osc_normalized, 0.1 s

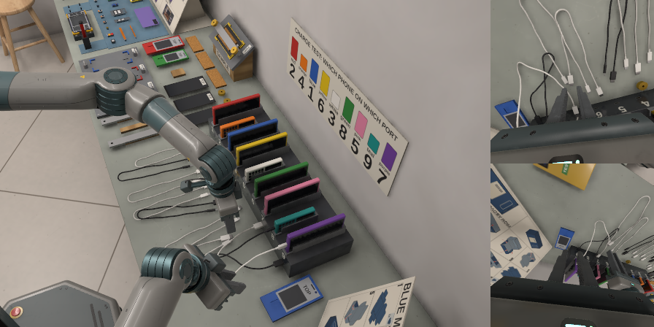R 593 -373 210, 51 14 -85, -26 96 0, 25. L 672 -141 67, 8 -1 -100, 13 99 0, 24. Base. Camera 435 -801 1122, 26 60 -75, 92 -40 0

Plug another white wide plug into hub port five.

[0.000, 0.000, 0.000, 0.000, 0.000, 0.000, 0.61, -0.028, 0.005, -0.020, -0.015, -0.106, 0.000, 0.78, 0.000, 0.000, 0.000]
